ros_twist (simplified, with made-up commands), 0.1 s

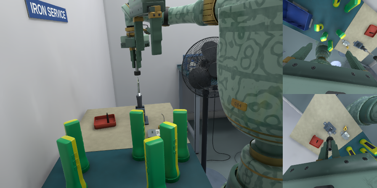R 352 -360 262, 0 0 -100, -67 74 0, 12. L 411 -26 359, 0 0 -100, 0 -100 0, 110. Base. Camera 564 434 400, -26 -92 -31, -95 29 -7

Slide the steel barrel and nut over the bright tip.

right_twist: {linear: {x: -0.003, y: 0.002, z: -0.074}, angular: {x: 0.00, y: 0.00, z: 0.00}}
right_gripper: {position: 0.000}
left_twist: {linear: {x: 0.000, y: 0.000, z: 0.000}, angular: {x: 0.00, y: 0.00, z: 0.00}}
left_gripper: {position: 0.110}
cmd_vel: {linear: {x: 0.000, y: 0.000}, angular: {z: 0.00}}
